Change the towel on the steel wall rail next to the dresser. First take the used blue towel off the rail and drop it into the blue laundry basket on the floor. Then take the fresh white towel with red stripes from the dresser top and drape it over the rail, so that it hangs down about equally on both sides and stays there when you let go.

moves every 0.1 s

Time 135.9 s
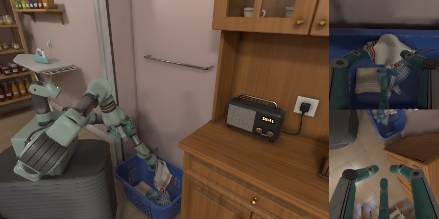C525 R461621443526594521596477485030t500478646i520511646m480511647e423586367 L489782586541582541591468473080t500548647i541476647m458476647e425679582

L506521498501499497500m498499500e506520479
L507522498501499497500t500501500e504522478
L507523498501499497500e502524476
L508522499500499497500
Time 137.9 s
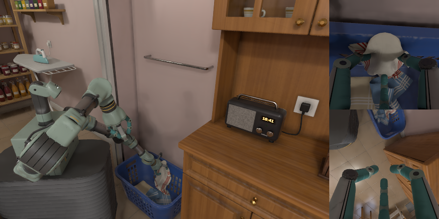C525 R461621442526594521596477485030t500478646i520511646m480511647e423586367 L499797591545579542589463474063t500539647i534480647m465480647e426697562

L500496502t500495500i496503500m505502500
L500496502t500495500i496503500m505503500
L501496502t500495500i496503500m505503500
Lt500495500i496503500m504503500
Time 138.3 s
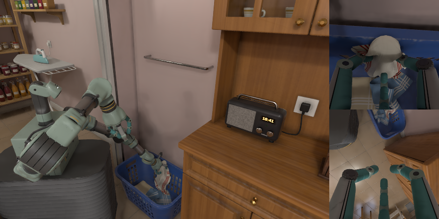C525 R461621442526594521596477485030t500478646i520511646m480511647e423586367 L499796592545579543589463475052t500533647i529482647m471483647e427697562

L501497502t500495500i496503500m505503500
L500497501t500495500i496503500m505503500
L500497502t500495500i496503500m505503500
L500496502t500495500i496504500m505503500
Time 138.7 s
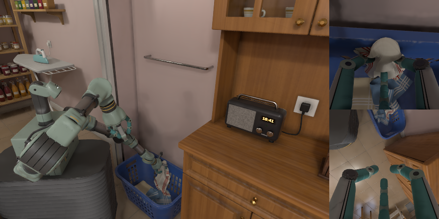C525 R461621442526594521596477485030t500478646i520511646m480511647e423586367 L500796592545579543589463474041t500527647i525484647m475486647e427697562

Lt500495500i496504500m505503500
L500496501t500495500i496504500m505503500
L500496501t500495500i496504500m505503500
L500496502t500495500i496504500m506503499
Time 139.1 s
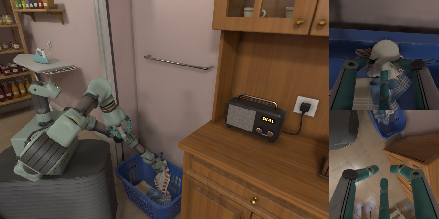C525 R461621442526594521596477485030t500478646i520511646m480511647e423586367 L500795593545579542589463475031t500522647i520487647m480488647e427696562

Lt500495500i496504500m506503499
L500497502t500494500i496504500m506503499
L500497502t500494500i496504500m505503500
L500496502t500494500i496504500m505503500
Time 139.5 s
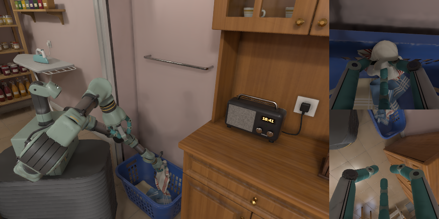C525 R461621442526594521596477485030t500478646i520511646m480511647e423586367 L501795593545579542589463474020t500517647i516490647m484491647e427696562

L500496502t500493499i495504499m505503499
L500496502t500493499i495504499m506504499
L500496502t500493499i495504499m506504499
Lt500493499i495504500m506504499
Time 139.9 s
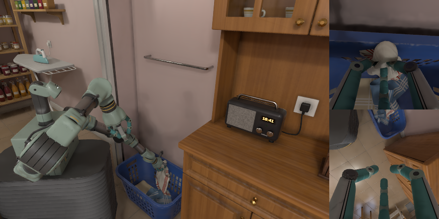C525 R461621442526594521596477485030t500478646i520511646m480511647e423586367 L501795594545579542589463475012t500513648i512491647m488492648e427696562

L500496502t500498499m507505499
L500497501i495505499m505504498
Li493505498m503503498
Li493505499
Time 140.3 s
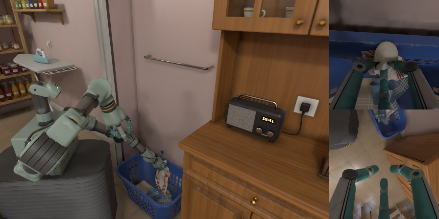C525 R461621442526594521596477485030t500478646i520511646m480511647e423586367 L501794594545579543589463475009t500513648i510493648m490493648e427696562

Li493505499
Lt500493497i493505496m508505496
Lt500485493i485510489m517510490
Lt500478488i477515481m525515482
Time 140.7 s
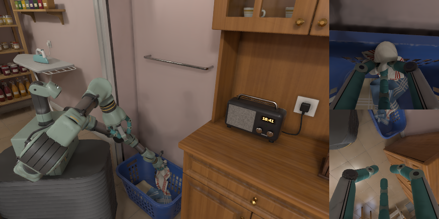C525 R461621442526594521596477485030t500478646i520511646m480511647e423586367 L501794594545579542589463474005t500512647i507494648m491494647e427696562

Lt500478487i476516480m526516481
hold
Lm526515481
hold
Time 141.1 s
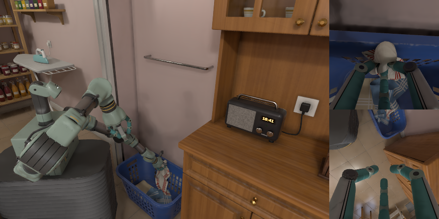C525 R461621442526594521596477485030t500478646i520511646m480511647e423586367 L501794594545579542589463475004t500511647i507495647m491495647e427696562

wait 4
L497493498
L495489495
L494485494i476515481
L493483493
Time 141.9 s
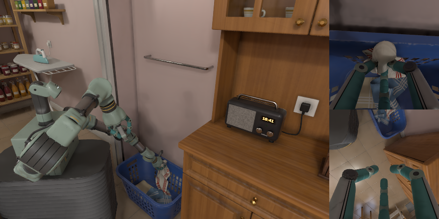C525 R461621442526594521596477485030t500478646i520511646m480511647e423586367 L501793594545579542589463474004t500511647i507495647m491495647e427692567

L492483493
L493482493
L493482493
L493480492500500501500e504480513
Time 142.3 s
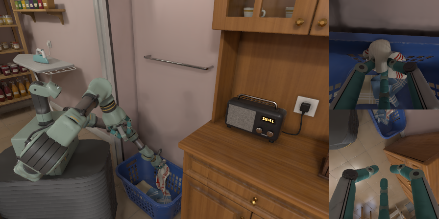C525 R461621443526594521596477485030t500478646i520511646m480511647e423586367 L498787591545579542589463474004t500511647i507495647m491495647e427686573

L493473492500500502500
L492465491499500504500
L491457490499500505500
L491451489499499506500
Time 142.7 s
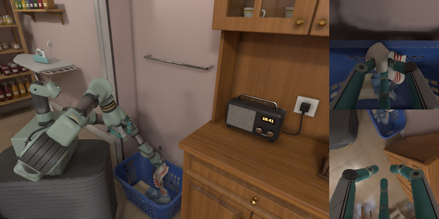C525 R461621443526594521596477485030t500478646i520511646m480511647e423586367 L496778589542581541591466475004t500511647i507495647m491495647e428676580

L491448489499500506500
L491446489499500506500
L492444489499500506500e503456514
L492443489499500506500e502456512
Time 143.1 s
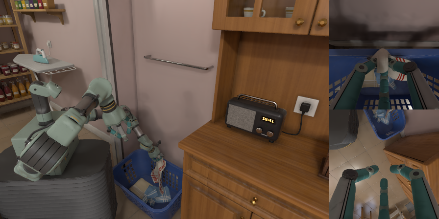C525 R461621443526594521596477485030t500478646i520511646m480511647e423586367 L493762585536584540593472475004t500511647i507495647m491495647e428663587

L493442490499500506500e501457510
L493442491499500505500e498460510
L494442491500500504500e499461507
L495441491500499503500e498460506
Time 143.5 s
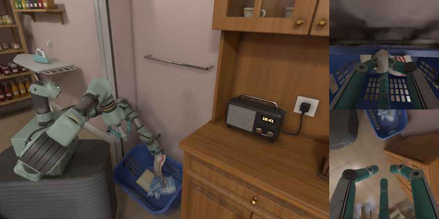C525 R461621443526594521596477485030t500478646i520511646m480511647e423586367 L490745582531587538594477476004t500511647i507495647m491495647e427649591

L495437491
L496431492500500501500
L497430492
L498428492501500500500
